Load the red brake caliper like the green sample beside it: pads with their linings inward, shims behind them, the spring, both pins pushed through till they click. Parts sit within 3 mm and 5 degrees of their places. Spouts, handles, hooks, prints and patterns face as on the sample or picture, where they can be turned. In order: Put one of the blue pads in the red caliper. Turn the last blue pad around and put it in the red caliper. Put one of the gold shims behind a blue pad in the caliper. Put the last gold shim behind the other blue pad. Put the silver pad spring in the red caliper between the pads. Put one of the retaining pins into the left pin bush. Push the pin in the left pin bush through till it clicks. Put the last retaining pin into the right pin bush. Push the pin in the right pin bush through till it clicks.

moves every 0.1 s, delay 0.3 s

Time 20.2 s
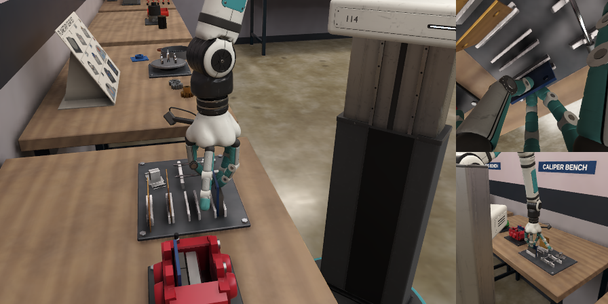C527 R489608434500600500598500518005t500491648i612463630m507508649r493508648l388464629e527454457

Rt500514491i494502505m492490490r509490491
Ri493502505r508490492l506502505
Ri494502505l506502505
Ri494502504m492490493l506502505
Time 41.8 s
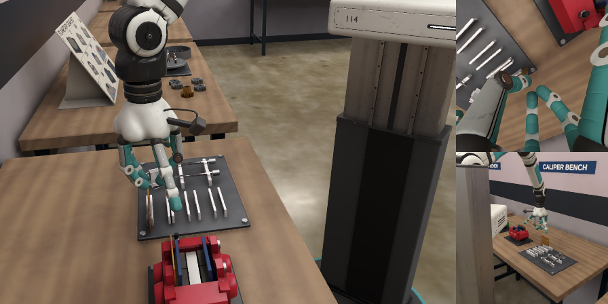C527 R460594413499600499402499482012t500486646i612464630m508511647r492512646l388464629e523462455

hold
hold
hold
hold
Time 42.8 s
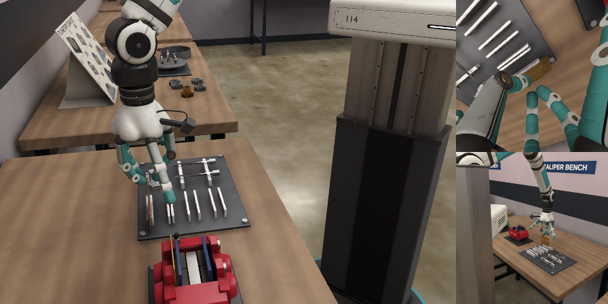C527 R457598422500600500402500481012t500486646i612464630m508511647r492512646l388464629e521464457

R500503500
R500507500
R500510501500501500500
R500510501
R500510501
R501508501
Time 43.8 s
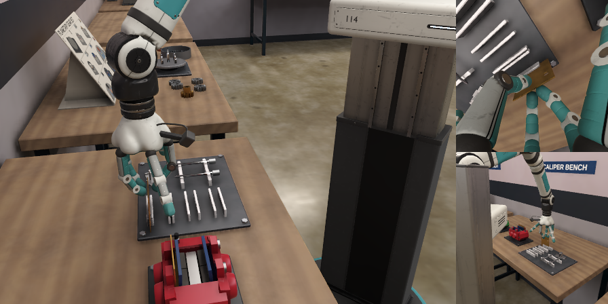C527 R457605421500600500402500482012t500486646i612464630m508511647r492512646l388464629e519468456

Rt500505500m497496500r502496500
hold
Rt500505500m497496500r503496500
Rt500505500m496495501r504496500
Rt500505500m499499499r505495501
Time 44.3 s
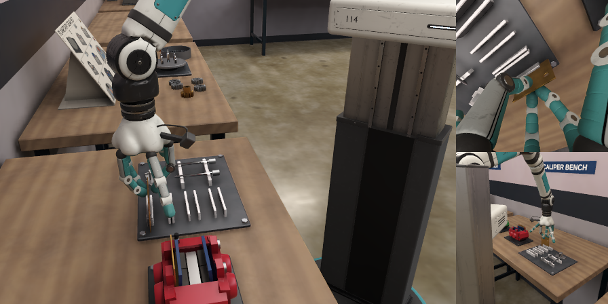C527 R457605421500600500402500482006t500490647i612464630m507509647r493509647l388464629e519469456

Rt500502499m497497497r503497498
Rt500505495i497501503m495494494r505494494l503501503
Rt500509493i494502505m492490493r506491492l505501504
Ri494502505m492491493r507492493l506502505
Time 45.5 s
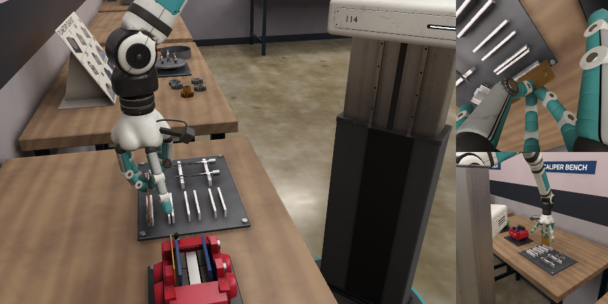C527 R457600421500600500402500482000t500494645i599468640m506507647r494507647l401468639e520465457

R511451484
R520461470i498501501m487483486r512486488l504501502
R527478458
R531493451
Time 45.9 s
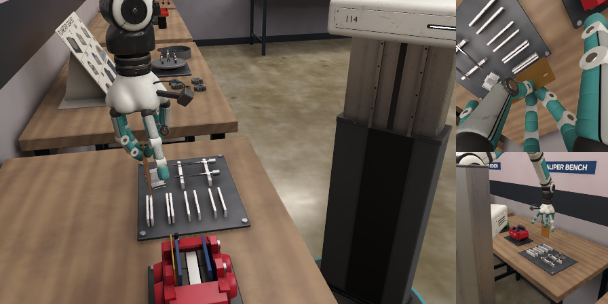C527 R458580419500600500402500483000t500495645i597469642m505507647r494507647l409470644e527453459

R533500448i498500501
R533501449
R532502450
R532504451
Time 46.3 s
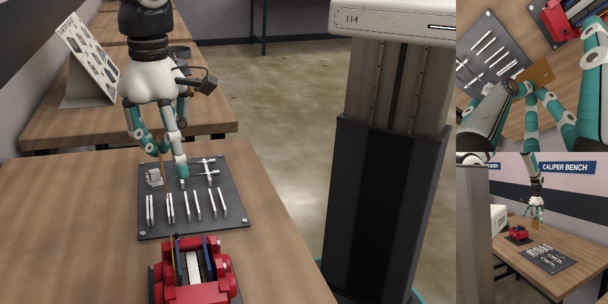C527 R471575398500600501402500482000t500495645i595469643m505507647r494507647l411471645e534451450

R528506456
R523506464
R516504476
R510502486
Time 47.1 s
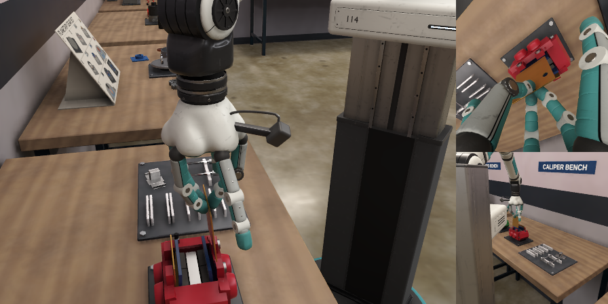C527 R489579369500600501402500482000t500495645i594469643m505507647r494507647l411471645e542459435

Rt499518487i498501501
Rt499518487i497501501
R499499502
R499499503
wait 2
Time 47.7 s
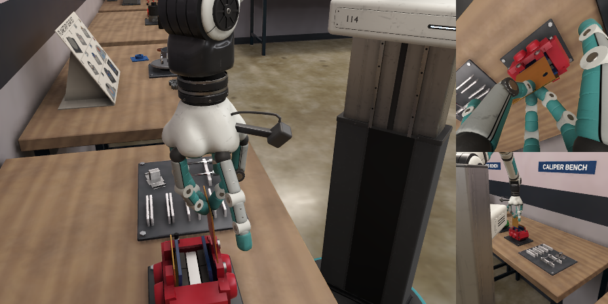C527 R489579369500600500402500482000t500495645i590471645m505507647r494507647l411471645e542459435

hold
R501500501498500503500
R501502502497500504500
R501503502497500504500t499518487m486482484r512488490
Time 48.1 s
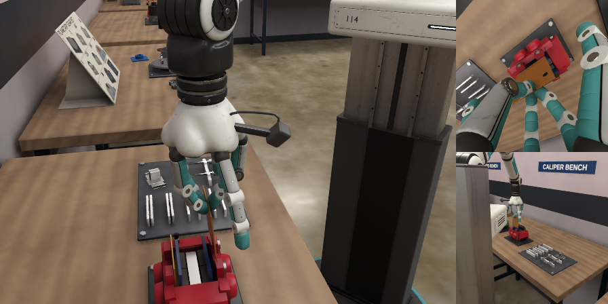C527 R489579369500600500402500482000t500495645i589471645m505507647r494507647l411471645e542459436

R500504501498500503500
R501505501499500502500
R501505501
R500503501
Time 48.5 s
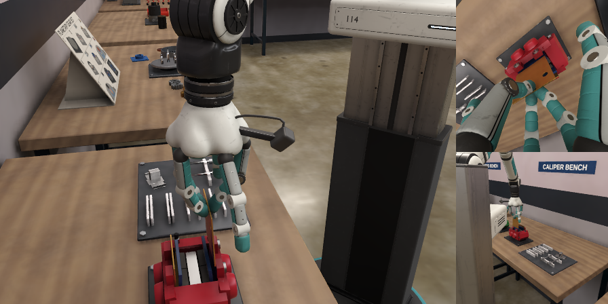C527 R489581369495600497402494483000t500495645i589471645m505507647r494507647l411471645e543457436

hold
R500498502
R500498502
R500499502
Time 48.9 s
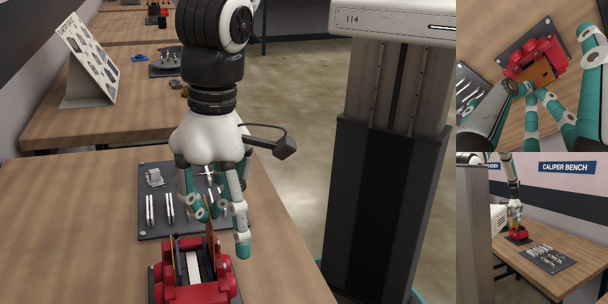C527 R489583369494600497402493483000t500495645i589471645m505507647r494507647l411471645e543458436

R500504501
R500511501
R500519502t499518487m485481483r512489490
R501525502t499518487
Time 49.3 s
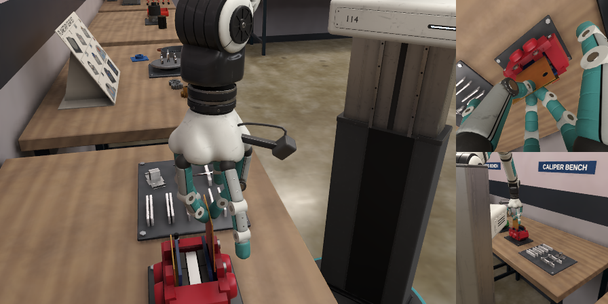C527 R489583369494600496402493483000t500495645i589471645m505507647r494507647l411471645e543458436

R501524501t499518487
R501519502t499517487
R500513502t499517487
R500508502t499517488
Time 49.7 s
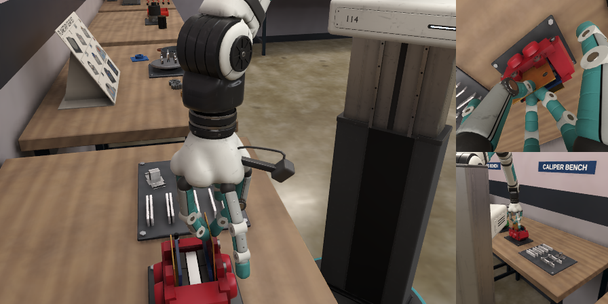C527 R489593369494600497402494483000t500495645i589471645m505507647r494507647l411471645e541464433

R500503501t499517488r511489491
Rt499517488
Rt499517487
Rt499517487
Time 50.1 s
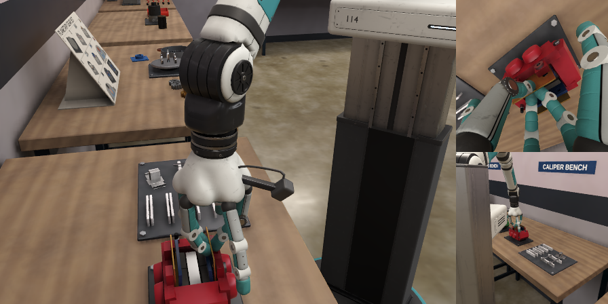C527 R489597369494600496402493483000t500495645i589471645m505507647r494507647l411471645e540467432

R500501502t499513491m488485488r509492494
Rt500505497m496495496r503497498
Rt500500501m500501500r500501500
Rt500500499m500501500
Rt500500499m500501500r499501500
Rr499502500
Rt500498499m501503499r498503500
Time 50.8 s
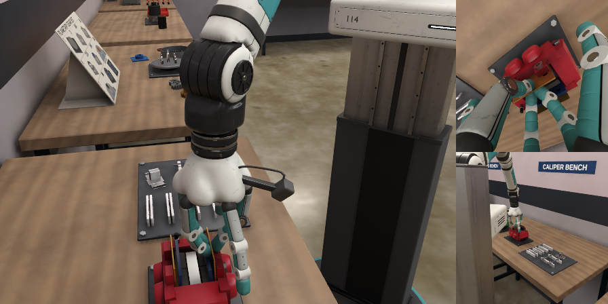C527 R489597369494600496402493483002t500492646i589471645m507508647r494507647l411471645e540467432

Rt500497499m502504500r497505501
Rt500497499m502504500r496505501
Rt500499500r496506501
hold
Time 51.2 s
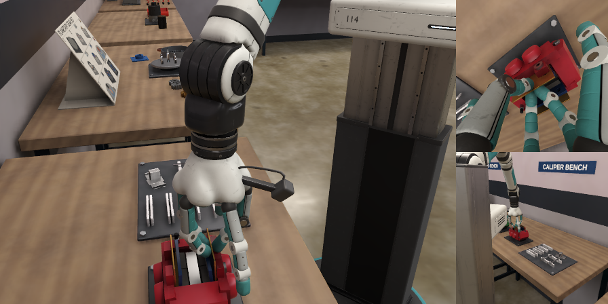C527 R489597369494600496402493483006t500490645i589471645m508509646r493508646l411471645e540467432

Rr497504502
hold
hold
R500493501r501499500
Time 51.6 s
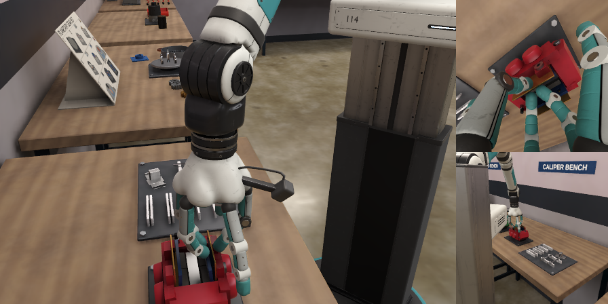C527 R489597369494600496402493483013t500489645i589471645m509511646r489514647l411471645e540467432

R500486502r502498500
R498476507500502500500t500499501i509497495l491497495
R495472515500506500500t500496501i516495491m501502500r501500499l487496492
R488481531499512499500t500492501i516495490m503505500r498503499l487496492
R481496546499518498500t500492500i513496490m503505500r497504499l488496492
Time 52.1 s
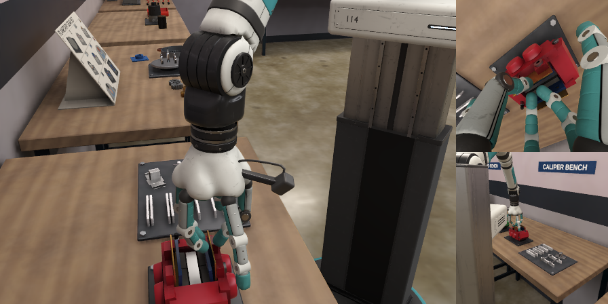C527 R489592370494600497402493484012t500489645i591471644m509512646r490513648l409470644e541463434

R478505554500521498500t500494500i509497493l491497494
R477508555500522498500i506498495l492498494
R478509556500522498500t500499501i503499497l495499496
R478509556500522499500l497499497
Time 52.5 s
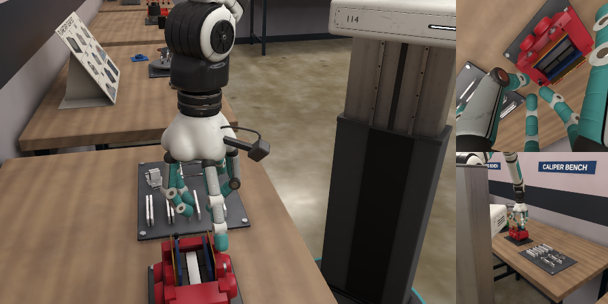C527 R482589387495600497400495507024t500480646i609465632m512516646r488516646l392465634e537456442

R479510555500522499500
R479512555500522499500i502499498
R479513555500522498500i502499498l498499498
R479514554500522499500
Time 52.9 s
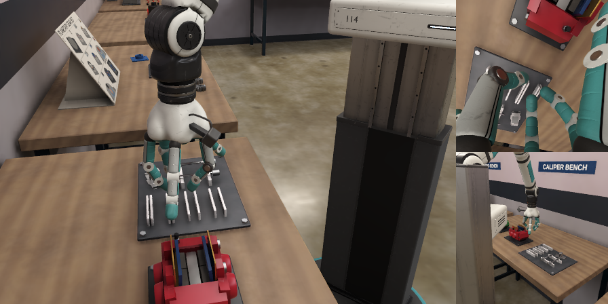C527 R472593410497600498408498539026t500479647i609465633m512517646r487517646l389464631e530454452

R479515554501522499500i504499496
R479515554501521499500l499500499
R480517552501521499500
R481518549501521499500
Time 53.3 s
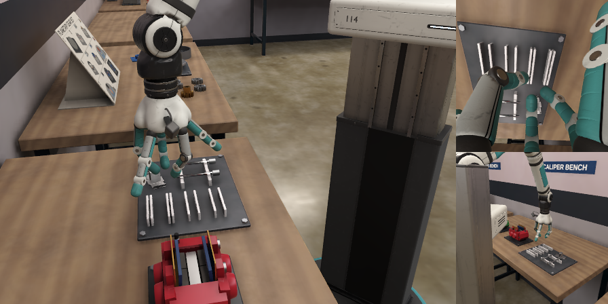C527 R463599434498600498426500567026t500479647i608465633m512517646r487517646l387463629e522457463

R484517541501518499500
R488515532500514500500
R493511521500509501500
R496506513501505500500
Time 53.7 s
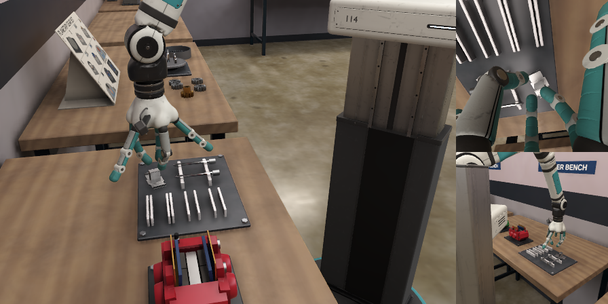C527 R455607454501600499449501586026t500479647i608465633m512517646r487517646l389464631e514463473

R498501506501503500500
hold
hold
hold
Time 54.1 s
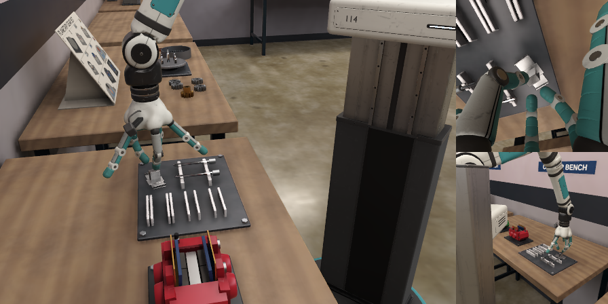C527 R452611461501600500458500591026t500479647i608465633m512517646r487517646l389464631e512467476

hold
hold
R502499500
R502499499
R502499499
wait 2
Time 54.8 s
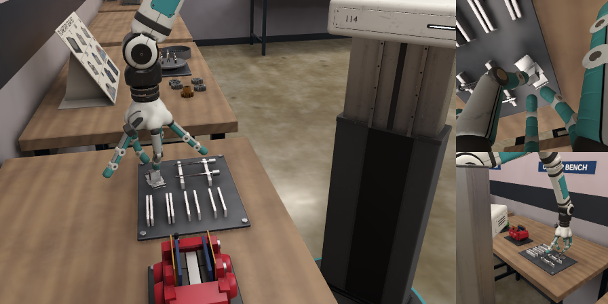C527 R453611461501600500458500591026t500479647i608465633m512517646r487517646l389464631e512466476

hold
R501504501
R501509501
R501513500
R500513500500499501500
R501511500
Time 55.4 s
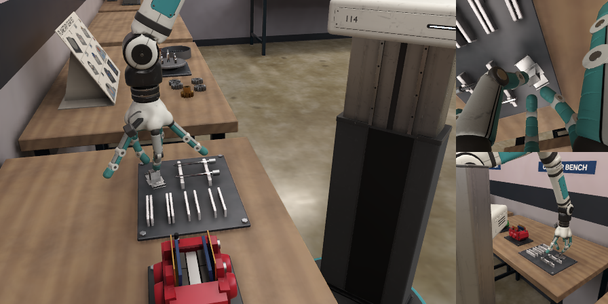C527 R453612461501600500458500591026t500479647i608465633m512517646r487517646l389464631e511468476

R501509500
hold
hold
hold
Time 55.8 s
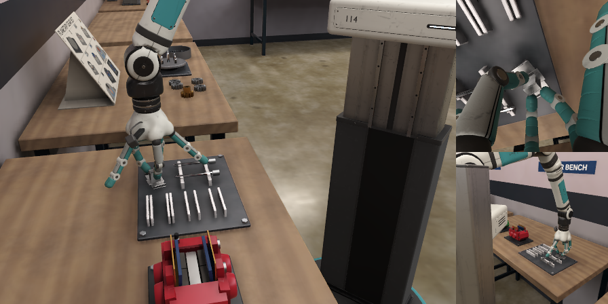C527 R453618460500600500457500590026t500479647i608465633m512517646r487517646l389464631e510472475

R501499501t500504500m498497500r502498500
Rt500505500m497496500r503497500
Rt500506500r503497500
Rt500506500m497496500r503496500
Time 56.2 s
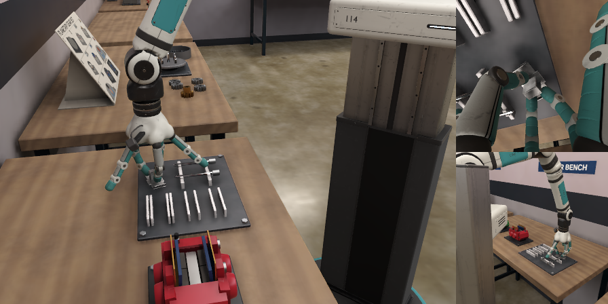C527 R453619460500600500457500590025t500479647i608465633m512517646r487517646l389464631e510472475

Rt500504500m497496500r503496500
Rt500505497m498496498r502497498
Rt500516490i502499498m492488492r507489492l501500501
Rt500525482i499500501m488482485r512482486l504501503
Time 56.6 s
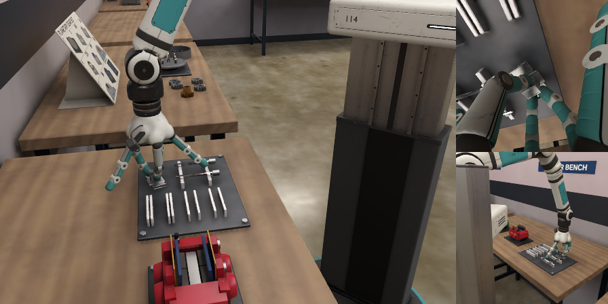C527 R452619460500600500457500590016t500485648i608465633m509513648r491514647l389464631e509472475

Rt500527480i496501503m487480483r513481485l507502506
Rt500527480i495502504m488479484r512480485l506502505
Ri495502504l506502505
Rt500526481i494502504l505502504
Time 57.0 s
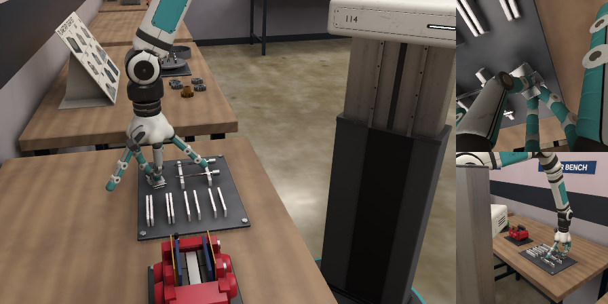C527 R453619460500600500457500590011t500487646i606466635m507512646r493512645l393465634e509472475

Rr511480486
R501496500
R501490500i496501502m490479485r510480486l502500501
R502482500i495501503
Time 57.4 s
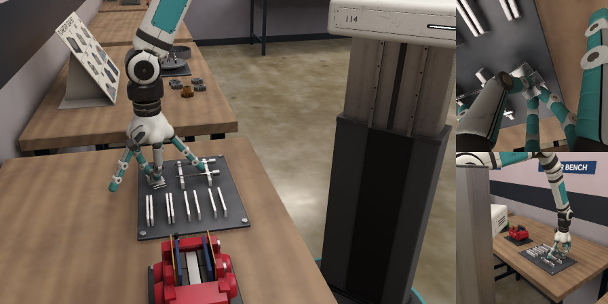C527 R453619460500600500457500590011t500487646i599468640m507512646r493512645l399467639e509472475

R502474501
R501463501i496501502l502501501
R501452500i498501501l503501502
R503447493500501500500m490478485r509480486l504502502
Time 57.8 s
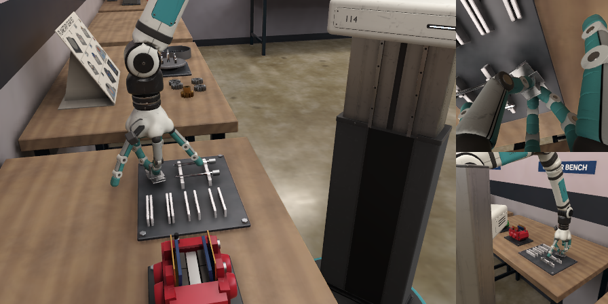C527 R453612460500600500457500590011t500487646i595469643m507512646r493512645l401467640e512467476

R508450481500502501500i498501501
R513463466499503502500
R518480452499504502500m491478484l504501502
R520493445500504503500
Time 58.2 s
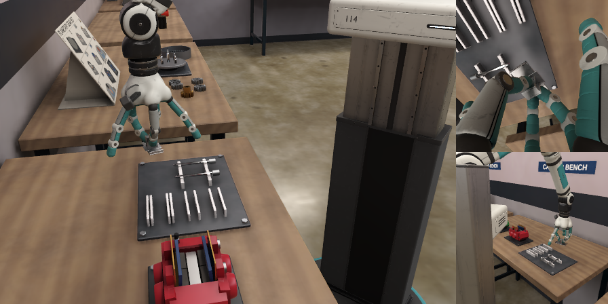C527 R454591457499600500459500591011t500487646i592470644m507512646r493512645l405469643e520452476

R520499443499504503500i499500500r509479486l504501502
R520500444499505503500
R521500444499505503500
R521500444498504504500
